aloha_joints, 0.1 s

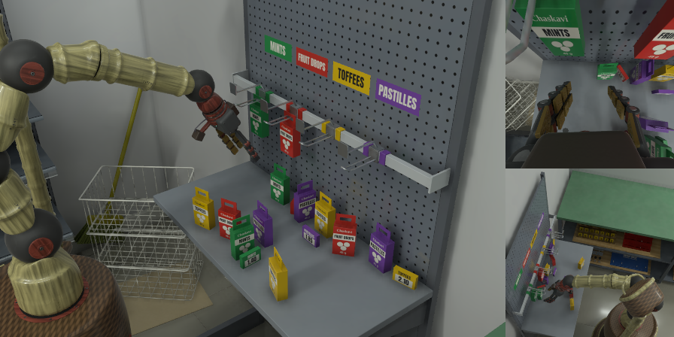R joints -36 -16 42 89 6 34 -9, 514 370 184, 37 34 -86, 66 -75 -1, 73. Torso joints 16. Base. Camera 603 -994 924, -4 86 -51, 100 3 -4
[-0.624, -0.274, 0.733, 1.555, 0.103, 0.601, -0.156, 0.55, 0.016, 0.000, 0.000, 0.000]

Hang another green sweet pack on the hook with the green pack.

[-0.562, -0.211, 0.757, 1.515, 0.174, 0.554, -0.294, 0.55, 0.016, 0.000, 0.000, 0.000]
